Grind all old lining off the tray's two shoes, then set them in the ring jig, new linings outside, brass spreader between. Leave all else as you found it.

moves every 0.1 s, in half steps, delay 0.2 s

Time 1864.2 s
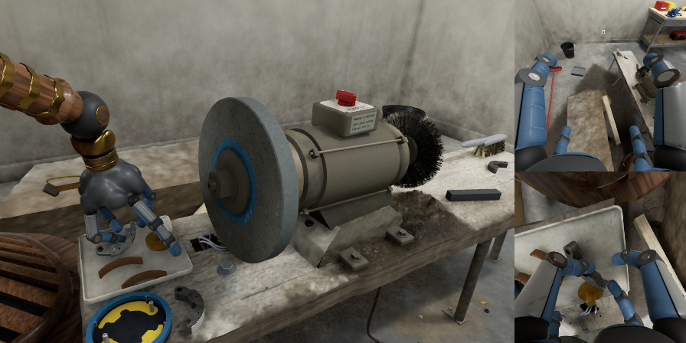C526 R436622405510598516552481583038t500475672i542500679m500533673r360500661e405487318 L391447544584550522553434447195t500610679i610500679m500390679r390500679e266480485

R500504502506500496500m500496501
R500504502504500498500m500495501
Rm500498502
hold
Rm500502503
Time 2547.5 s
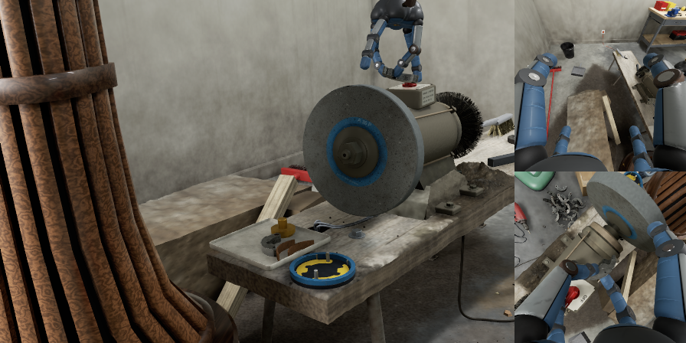C515 R576535589482596481428501570008t500486677i616500677m500514677r383491676e553448508 L409443677575550543565434462195t500610679i610500679m500390679r390500679e304476586

R489470502
R502454502
R506466503
hold
hold
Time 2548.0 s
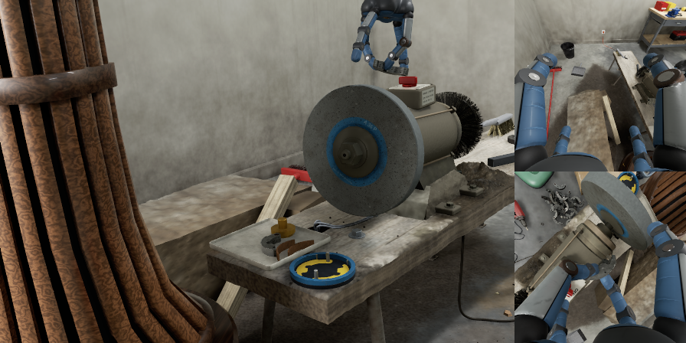C515 R574528589483597481426500567008t500486677i616500677m500514677r384500677e554447506 L408443677575550543565434463195t500610679i610500679m500390679r390500679e303476586

R500500502
hold
hold
hold
R450498486503504494500
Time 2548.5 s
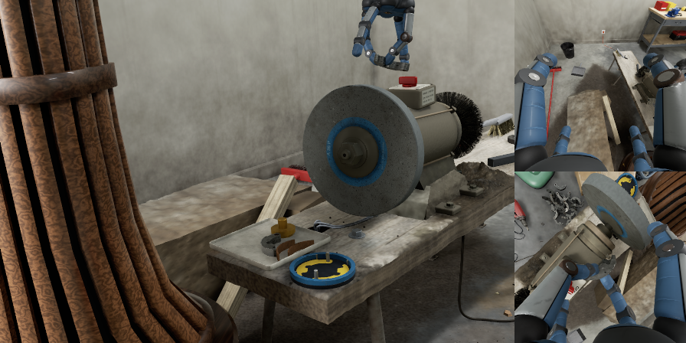C515 R574528589482597481426500567008t500486677i616500677m500514677r384500677e554447506 L409443677575550543565434463195t500610679i610500679m500390679r390500679e303476587

R400496469506508489500
R377494460508510489500
R379494461506510489500
R379496462506510491500
R381498463508510491500
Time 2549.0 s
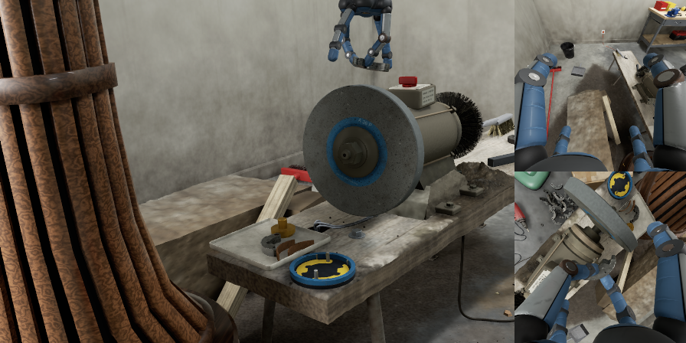C515 R554527583488598487430501572008t500486677i616500677m500514677r384500677e544456489 L408443677575550543565434462195t500610679i610500679m500390679r390500679e303476586

R382504465508512491500
R384514469506516491500
R397540484506520489500
R414566502508524489500
R429580511508528491500
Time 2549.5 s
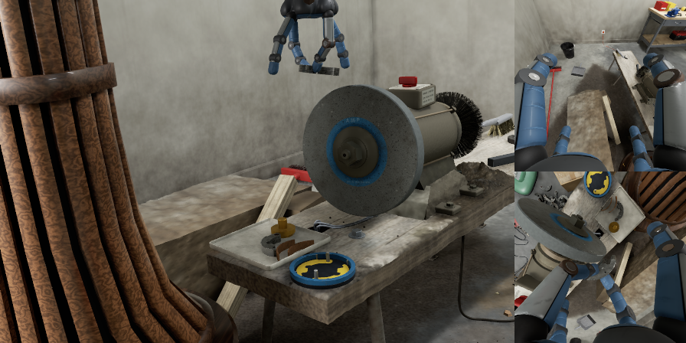C515 R523528573498600496440502580008t500486677i616500677m500514677r384500677e528466474 L408443677575550543565434463195t500610679i610500679m500390679r390500679e303476587

R437578512508528491500
R460548509505516493500
R485516503502504498500
hold
hold
